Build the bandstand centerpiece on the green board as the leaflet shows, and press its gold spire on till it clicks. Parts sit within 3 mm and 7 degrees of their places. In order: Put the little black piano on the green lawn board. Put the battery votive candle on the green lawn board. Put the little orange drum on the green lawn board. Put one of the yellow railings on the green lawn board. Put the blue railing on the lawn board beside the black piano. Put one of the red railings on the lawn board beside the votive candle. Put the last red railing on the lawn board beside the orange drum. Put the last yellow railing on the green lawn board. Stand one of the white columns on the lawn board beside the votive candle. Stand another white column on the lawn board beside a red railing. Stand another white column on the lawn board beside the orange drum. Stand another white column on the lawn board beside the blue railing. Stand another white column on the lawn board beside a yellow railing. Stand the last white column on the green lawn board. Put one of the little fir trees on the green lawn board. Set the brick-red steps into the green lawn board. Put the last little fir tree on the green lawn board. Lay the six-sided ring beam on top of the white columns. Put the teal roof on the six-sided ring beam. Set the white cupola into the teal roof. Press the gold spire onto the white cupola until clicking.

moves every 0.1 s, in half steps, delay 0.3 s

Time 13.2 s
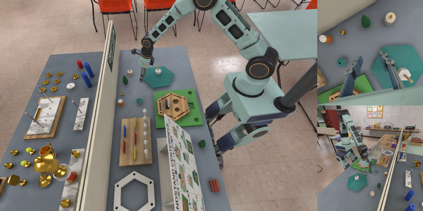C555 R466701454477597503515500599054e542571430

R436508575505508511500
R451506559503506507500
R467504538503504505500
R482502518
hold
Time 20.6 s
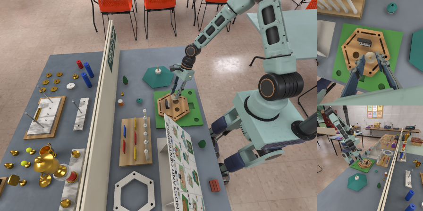C555 R521700412472592474446508584036e593565426

hold
hold
hold
R498506501
R498512501
R498512501
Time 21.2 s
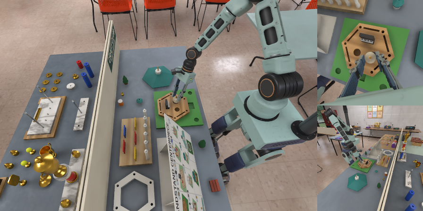C555 R522703411474592473444508582036e592567428

R498506501
R499502503501500502500
R499502503504500503500
R501504497507500505500
R503506496512500507500
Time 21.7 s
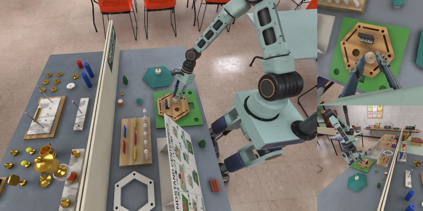C555 R522705411474592472444508582036e591568429

hold
hold
R500500500
hold
hold
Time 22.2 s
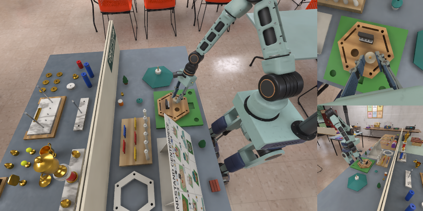C555 R522706411469593479444500583036e590566427

R500508500
R500514500
R500514500
R500510500501500502511
hold
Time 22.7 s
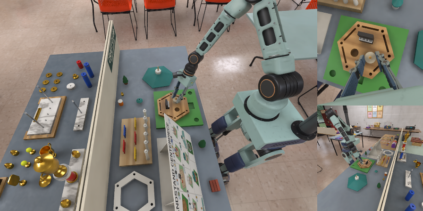C555 R522708411470593478444501583036e589567427

hold
hold
R500498500
R500490500
R500478500
R500466500
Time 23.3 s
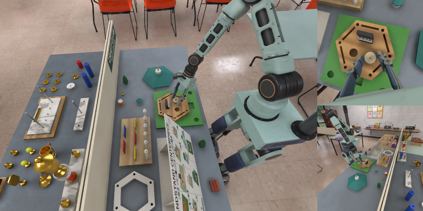C555 R522709411469593479444500583047e588568428

R497454499
R480432501499506498500
R459420502499512498500
R422430500500518500500
R389452500500524500500
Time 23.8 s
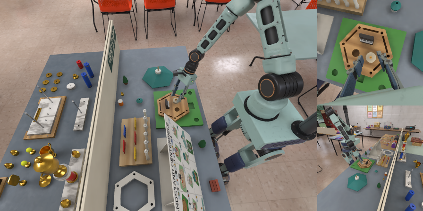C555 R522702411469593479444500583047e592563425

R371476500499526498500
R368492501499528498500
R369506501502530499500
R368512501503532501500
R368516501502532499500
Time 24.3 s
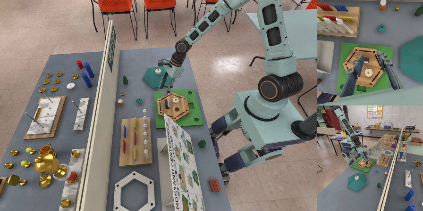C555 R499687411467593484460501591047e581556413

R370520502502530499500
R372526502503528501500
R373532503503528501500
R382544503503526501500
R399554502501522502500
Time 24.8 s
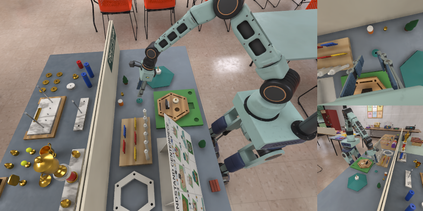C555 R463690412467594494487501599047e553568402

R435554503501514502500
R467548505503508501500
R489530505
R497512504501502502500
hold
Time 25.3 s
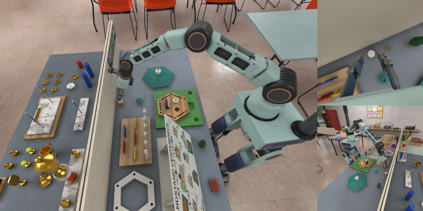C555 R435702412468595501507501600047e533592392

hold
hold
hold
R502518499
R502536499
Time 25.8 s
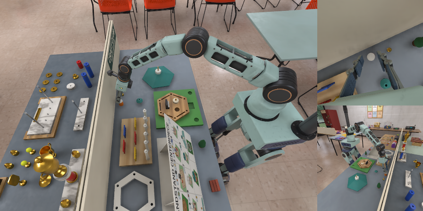C555 R434705412467594503509500600047e531596391

R500546500
R498540501
R500526500
hold
hold
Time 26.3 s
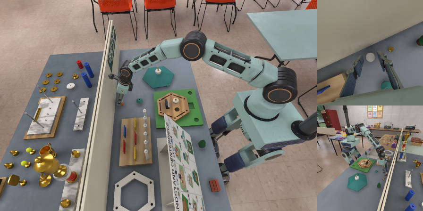C555 R434713412467594503509500600047e530600392

R503500501500500500477
hold
R500500500
hold
hold
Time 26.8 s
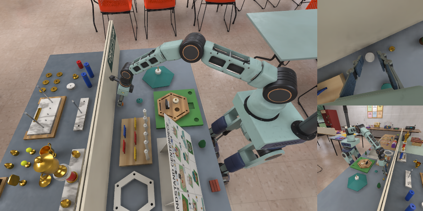C555 R434715412467594503509500600045e529602392

R500500500500500500492
hold
hold
R500488500
R500472500
